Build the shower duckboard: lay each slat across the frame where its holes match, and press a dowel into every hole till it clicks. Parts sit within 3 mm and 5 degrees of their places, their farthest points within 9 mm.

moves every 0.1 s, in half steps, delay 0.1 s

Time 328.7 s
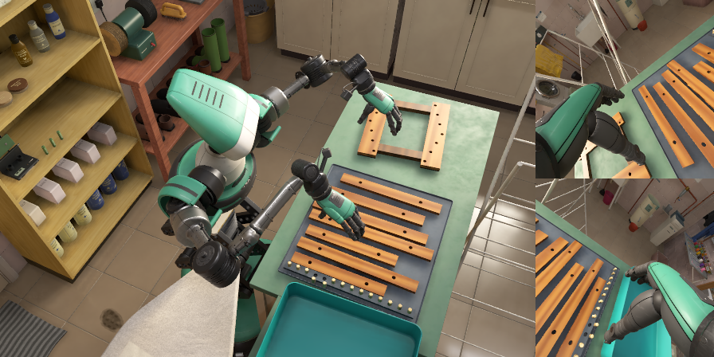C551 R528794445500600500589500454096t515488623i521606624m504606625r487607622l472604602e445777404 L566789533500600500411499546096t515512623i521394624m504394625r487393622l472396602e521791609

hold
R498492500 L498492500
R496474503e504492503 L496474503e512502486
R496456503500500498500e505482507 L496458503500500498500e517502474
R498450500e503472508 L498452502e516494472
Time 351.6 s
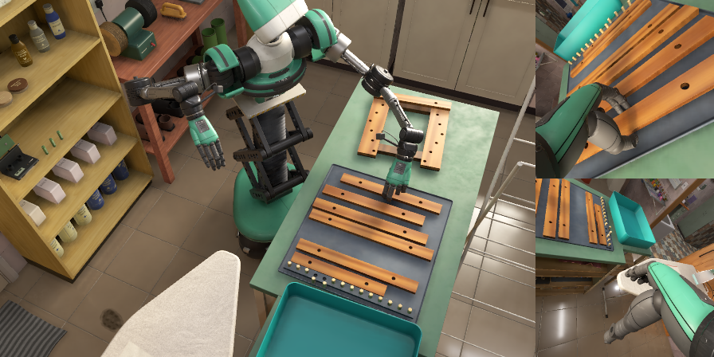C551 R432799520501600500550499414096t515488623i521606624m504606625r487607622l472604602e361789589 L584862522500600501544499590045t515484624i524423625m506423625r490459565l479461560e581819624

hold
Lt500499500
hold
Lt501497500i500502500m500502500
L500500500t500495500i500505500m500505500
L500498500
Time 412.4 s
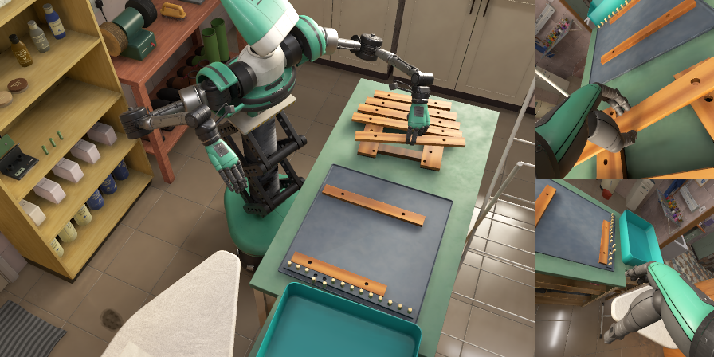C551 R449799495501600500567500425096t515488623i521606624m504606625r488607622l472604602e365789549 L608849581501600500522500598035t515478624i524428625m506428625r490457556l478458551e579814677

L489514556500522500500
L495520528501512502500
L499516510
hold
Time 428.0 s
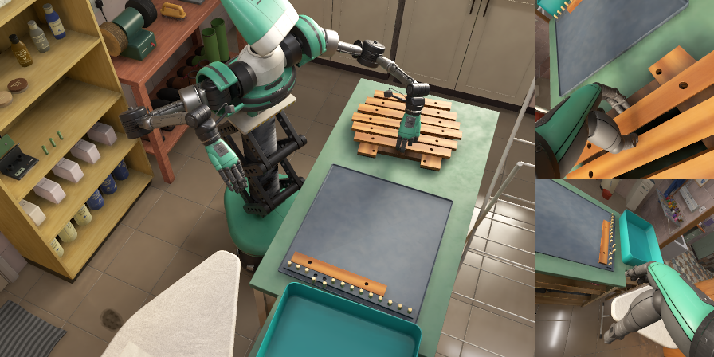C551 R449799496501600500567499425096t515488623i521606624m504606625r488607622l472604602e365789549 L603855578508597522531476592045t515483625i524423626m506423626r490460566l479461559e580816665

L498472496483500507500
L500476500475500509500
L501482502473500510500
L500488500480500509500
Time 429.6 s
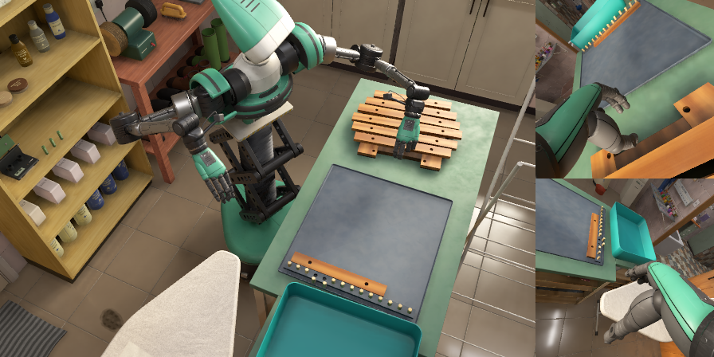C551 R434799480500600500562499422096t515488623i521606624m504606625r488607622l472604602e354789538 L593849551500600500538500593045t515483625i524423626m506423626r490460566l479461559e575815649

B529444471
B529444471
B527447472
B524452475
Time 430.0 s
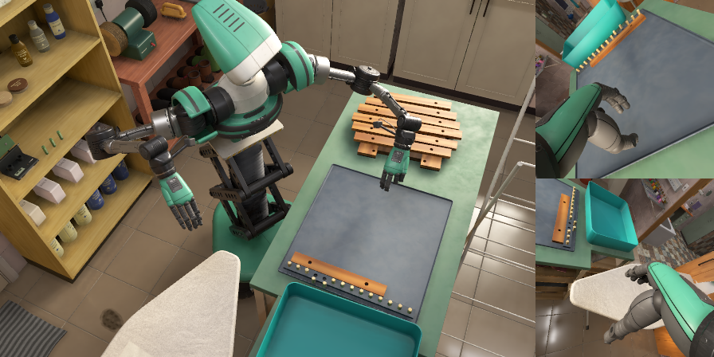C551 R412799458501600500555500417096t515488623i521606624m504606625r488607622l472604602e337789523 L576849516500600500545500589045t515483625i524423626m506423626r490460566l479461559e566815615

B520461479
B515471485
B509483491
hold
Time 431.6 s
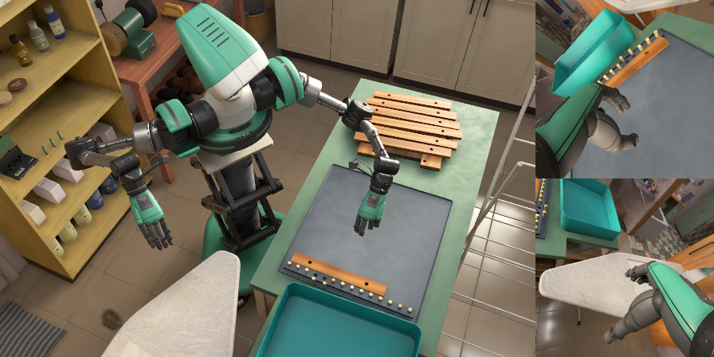C551 R398799447500600500551499414096t515488623i521606624m504606625r488607622l472604602e326789516 L550849474500600501547499588045t515483625i524423626m506423626r490460566l479461559e556820574

L443498415499496498500
L442500413
L443500412497496500500
L445500414498496501500
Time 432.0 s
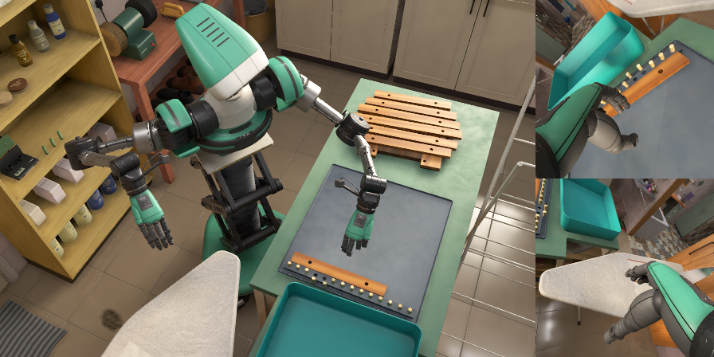C551 R399799447500600500551499414096t515488623i521606624m504606625r488607622l472604602e326789516 L538849456500600501545499589045t515483625i524423626m506423626r490460566l479461559e549820557

L449502423
L457506435499498498500
L473516458499498498500
L488520479
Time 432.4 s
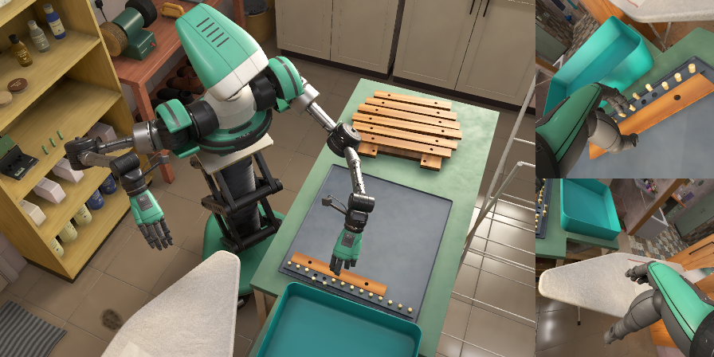C551 R398799447501600500551500414096t515488623i521606624m504606625r488607622l472604602e326789516 L529850442500600501543499590045t515483625i524423626m506423626r490460566l479461559e540817544

L498514494
L500506500
hold
hold
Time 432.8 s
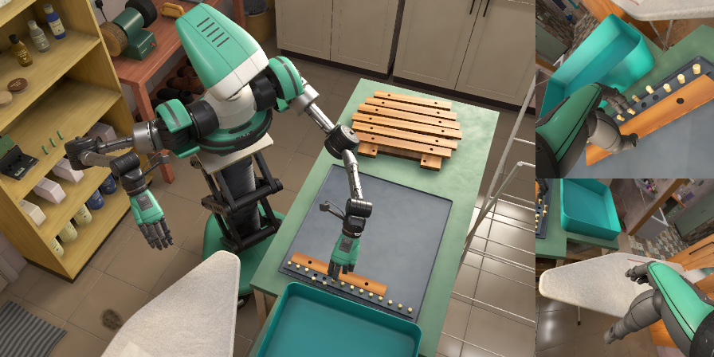C551 R399799447501600500551499414096t515488623i521606624m504606625r488607622l472604602e326789516 L529852441500600501543499590045t515483625i524423626m506423626r490460566l479461559e539817544

hold
hold
L503498503
hold
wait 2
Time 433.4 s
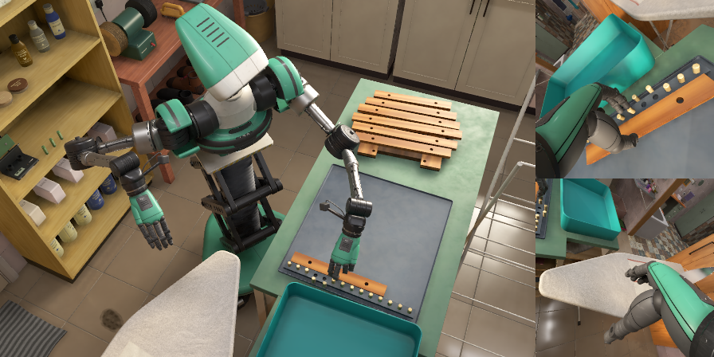C551 R399799447501600500551499414096t515488623i521606624m504606625r488607622l472604602e326789516 L529852441500600500543499590045t515483625i524423626m506423626r490460566l479461559e540818544

L492500506506500498500
L482500512512500495500
L471500518515500493500
L470502520516500492500
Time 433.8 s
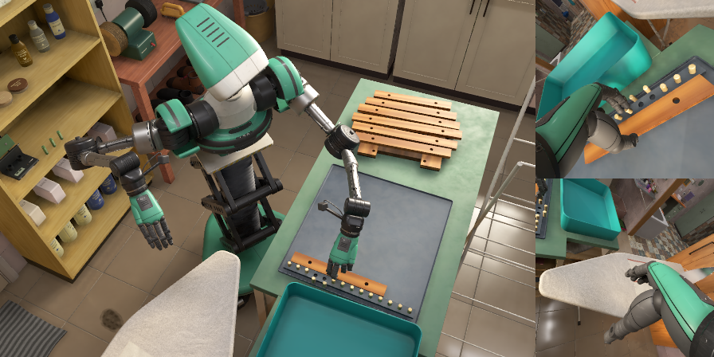C551 R399799447501600500551500414096t515488623i521606624m504606625r488607622l472604602e326789516 L527852443503600506543494590045t515483625i524423626m506423626r490460566l479461559e539817543

L477512516515500493500
L488522510
L495526504
L498524501e501502502
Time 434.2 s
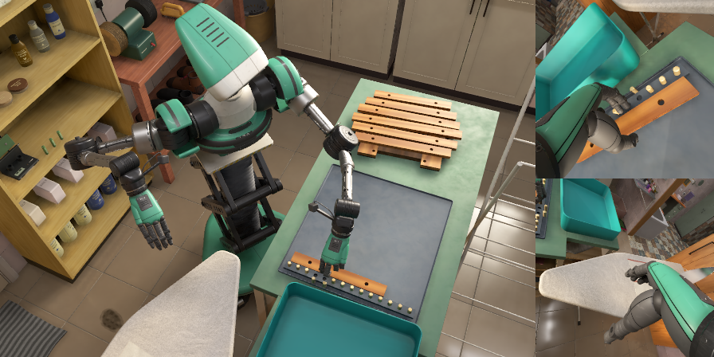C551 R398799447501600500551499414096t515488623i521606624m504606625r488607622l472604602e326789516 L523855447506599514543485589045t515483625i524423626m506423626r490460566l479461559e538818543

L501516504
L505510509
L506506513
L508506516502500499500
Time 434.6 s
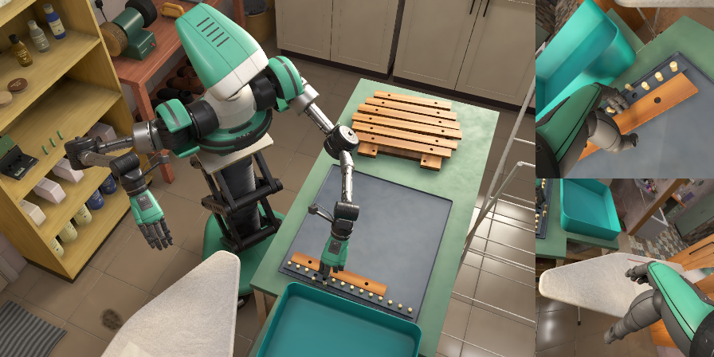C551 R398799447501600500551499414096t515488623i521606624m504606625r488607622l472604602e326789516 L523858448506599513543485589045t515483625i524423626m506423625r490460566l479461559e539818544

L510506515
L509504514
L506496511
L504486507
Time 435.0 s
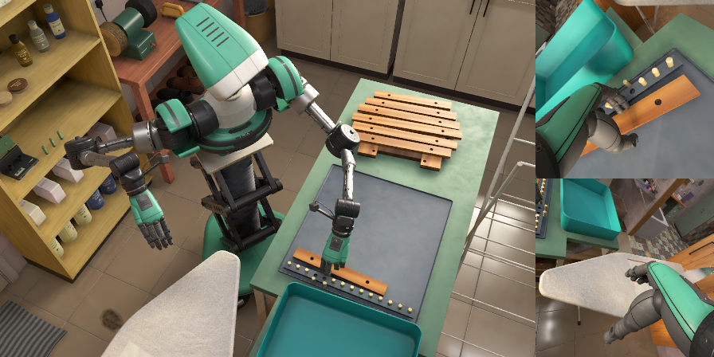C551 R398799447501600500551499414096t515488623i521606624m504606625r488607622l472604602e326789516 L525858450507599514543485589045t515483625i524423626m506424625r490460566l479461559e541819547

L501472502m501499500
L500468500
L500478500m500500499
L500490500m500501500
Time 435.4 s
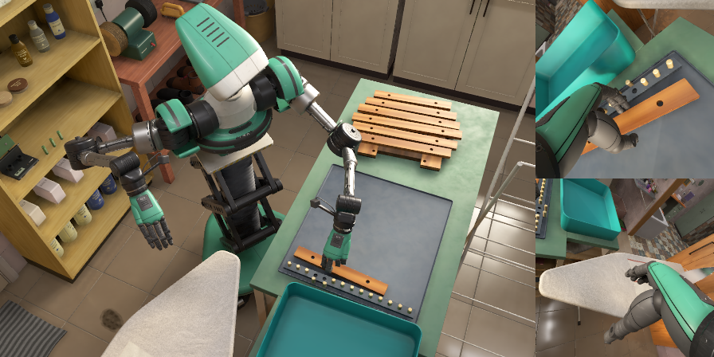C551 R399799447501600500551499414096t515488623i521606624m504606625r488607622l472604602e326789516 L525853451507599514543484589045t515483625i524423626m507422625r490460566l479461559e542817546

hold
hold
L509502495495500504500
L518502490489502506500
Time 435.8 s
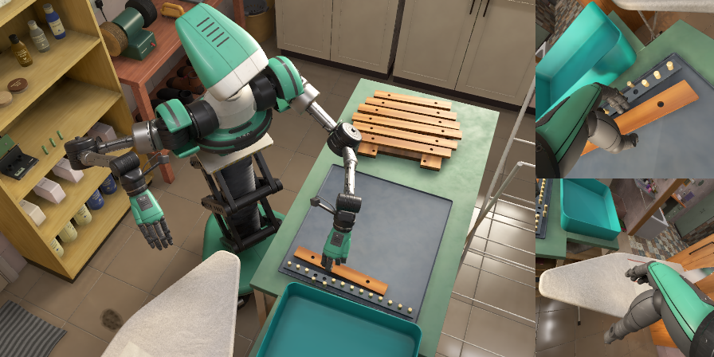C551 R399799447501600500551499414096t515488623i521606624m504606625r488607622l472604602e326789516 L525853451507599514543485589045t515483625i524423626m507423625r490460566l479461559e542817546

L527504486485506507500
L529506482484508508500
L524514485485506507500
L517522489489504506500
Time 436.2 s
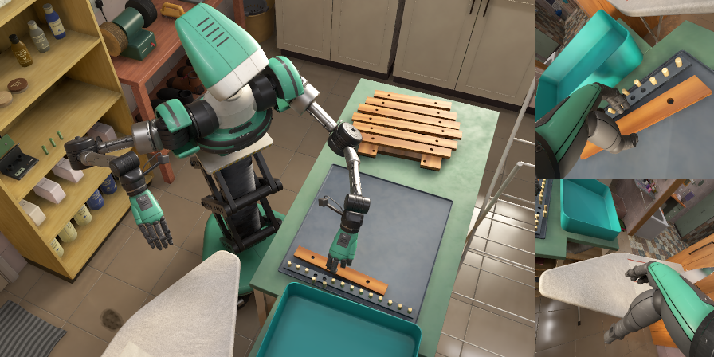C551 R399799447501600500551499414096t515488623i521606624m504606625r488607622l472604602e326789516 L530854447501600504547496588045t515483625i524423626m507423625r490460566l479461559e542819548

L509524495
L502526499
L500524500
L500520500
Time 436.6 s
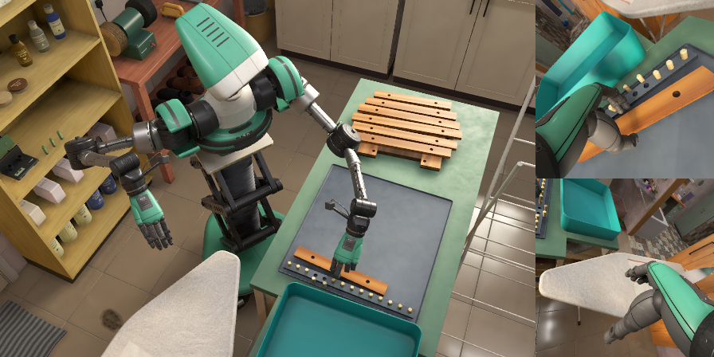C551 R399799447501600500551499414096t515488623i521606624m504606625r488607622l472604602e326789516 L532859446499600500548500588045t515483625i524423626m507423625r490460566l479461559e541821548

L500512500
hold
hold
hold
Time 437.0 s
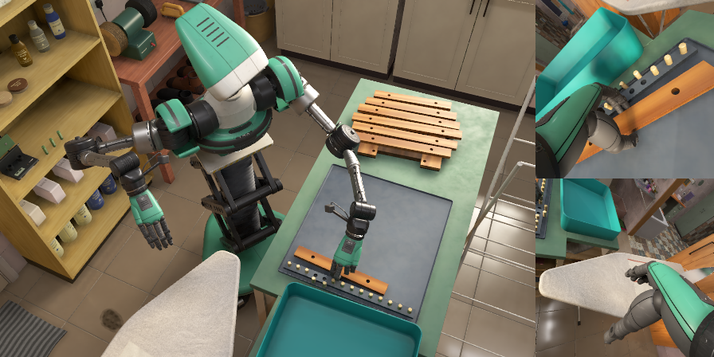C551 R399799447501600500551500414096t515488623i521606624m504606625r488607622l472604602e326789516 L532862446499600500548500588045t515483625i524423626m507423625r490460566l479461559e541822548

Lt500495500i500505500m500505500
hold
Lt500495500i500506500m500505500
Lt500500499i500506500m500501500
Lt501491498i500504499m499504499l500500499
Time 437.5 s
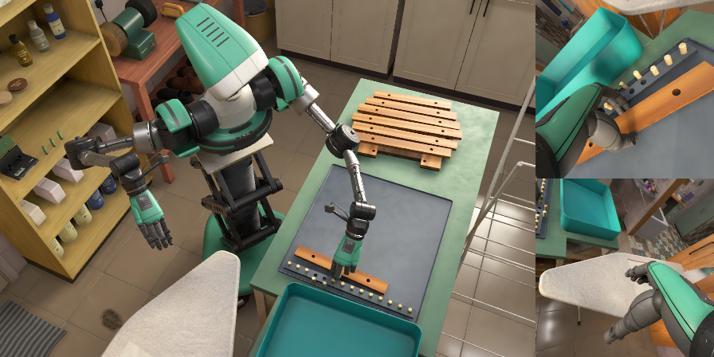C551 R399799447501600500551499414096t515488623i521606624m504606625r488607622l472604602e326789516 L532862446499600500548500588038t515480625i524428626m507427626r490460566l479461559e541822548

Lt501481496i499507498m499508497r500500497l501500498
Lt502474493i499509497m499510496l501500497
Lt502476494i499510497r500500497
L500492500i499512498m500511497r500500497l501500497
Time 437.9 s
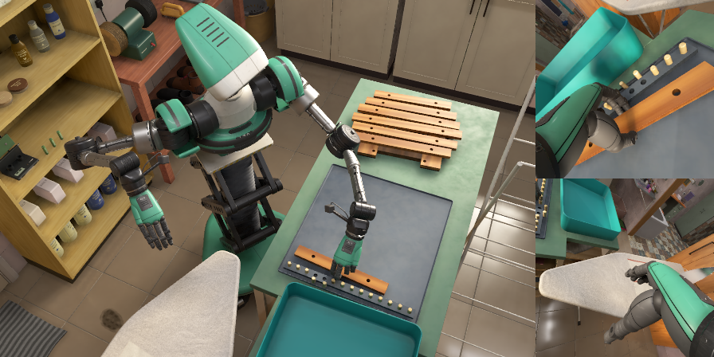C551 R399799447501600500551500414096t515488623i521606624m504606625r488607622l472604602e326789516 L532862446499600500548500588035t515478624i524428625m506428625r490460563l479461557e541822548

L500480500r500500497
L500464500r500500497l500500498
L498452501r500500497l500500498
L498448501
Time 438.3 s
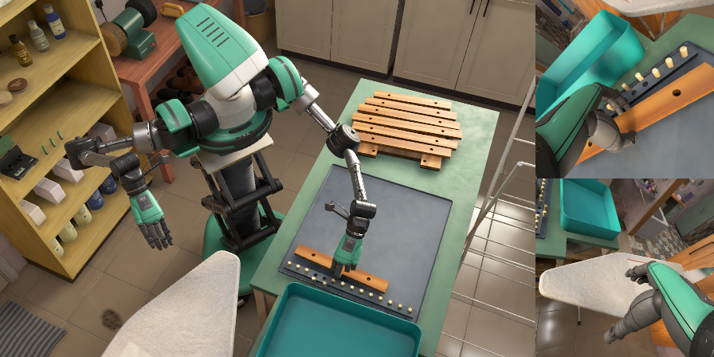C551 R399799447501600500551500414096t515488623i521606624m504606625r488607622l472604602e326789516 L532857446499600500548500588035t515478624i524428626m506428625r490460560l479461554e542820548

L501454502r500499498l500499498
L503468500
hold
Li498512497r499499499l500499499
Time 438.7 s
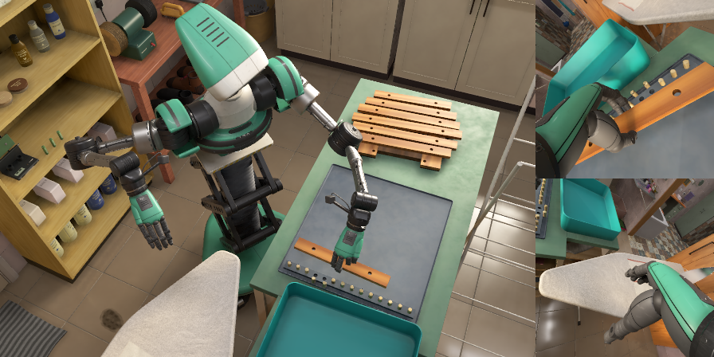C551 R399799447501600500551499414096t515488623i521606624m504606625r488607622l472604602e326789516 L532849446499600500548500588035t515478624i524428626m506428625r491459558l479460552e543817547

L498498501
hold
Lr500499499l500499499
B499503502
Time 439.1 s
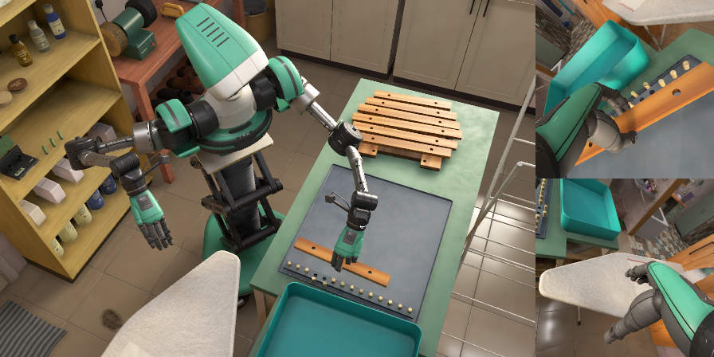C551 R399799447501600500551500414096t515488623i521606624m504606625r488607622l472604602e326789516 L532849446499600500548500588035t515478624i523429626m506428625r490458557l478459551e543817547

B496509508
B493517517
B489525525
B485533533
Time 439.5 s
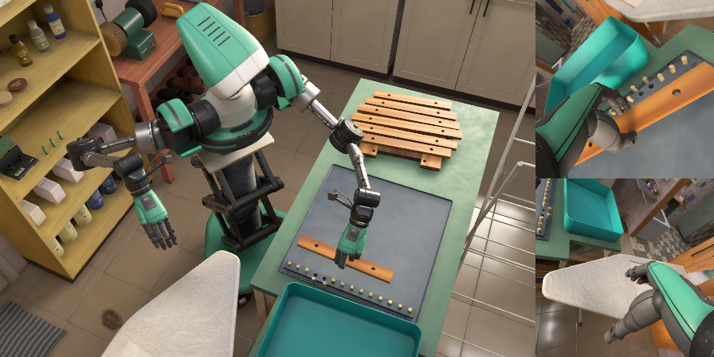C551 R405799449501600500554500416096t515488623i521606624m504606625r488607622l472604602e333789517 L538849452500600501545500589035t515478624i523429626m506428625r490458556l478458551e548817557

B482540539
B480544544
B479547548
B477549550
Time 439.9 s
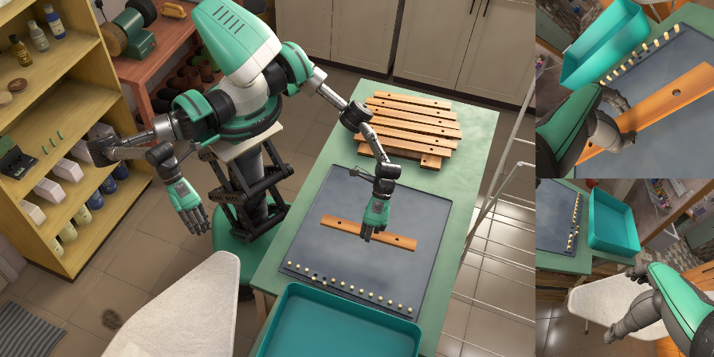C551 R431799462501600500564500423096t515488623i521606624m504606625r488607622l472604602e352789520 L563849481499600500534500594035t515478624i523429626m506428625r490458556l478458551e560817587

B477549549
B478547547
B480544545
B483539540
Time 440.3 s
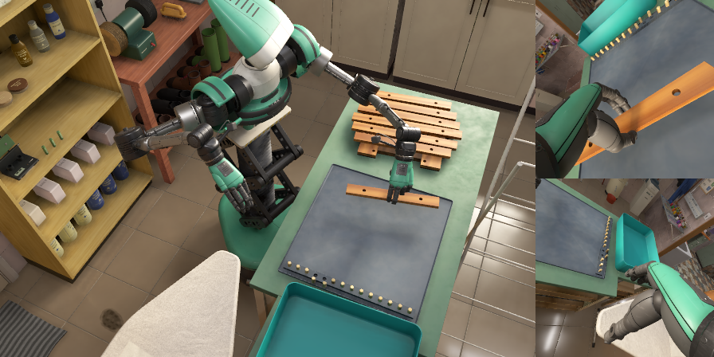C551 R459798482500600500574500433096t515488623i521606624m504606625r488607622l472604602e372789527 L587849519499600500520500598035t515478624i523429626m506428625r490458556l478458551e569817623

B486532533
B489525525
B493517517
B497508508
